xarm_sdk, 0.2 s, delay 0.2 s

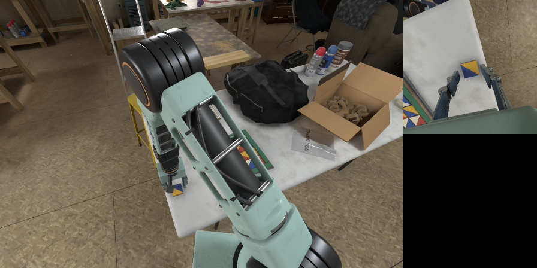R 312 281 48, 1 -1 -100, -41 91 -1, 61. Base. Camera -3 142 799, 64 6 -77, 9 -100 0
arm.set_servo_cartesian([312.5, 281.5, 47.6, -179.5, 0.1, -155.5])
arm.set_gripper_position(378)
base.move(0.0, 0.0, 0.0)

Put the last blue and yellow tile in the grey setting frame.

arm.set_servo_cartesian([312.0, 282.4, 46.8, -179.6, 0.1, -156.0])
